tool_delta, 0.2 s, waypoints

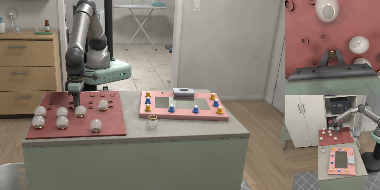R -275 541 1265, 0 100 0, 0 0 -100, 24. Base. Camera 563, 1 35 94, 100 -3 0

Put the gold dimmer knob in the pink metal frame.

R500500470499501501476 B500500500
